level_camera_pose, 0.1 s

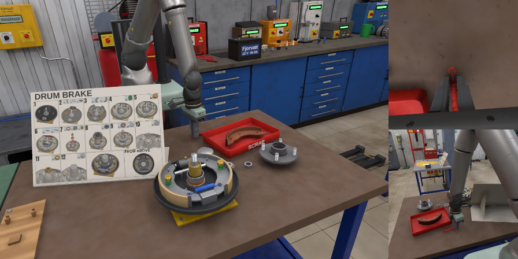R -24 470 909, 0 100 0, -52 0 86, 11. Camera 487, -3 44 90, 100 6 0
R494618477500600500448500586011

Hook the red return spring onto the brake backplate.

R494617477500600500448500586000
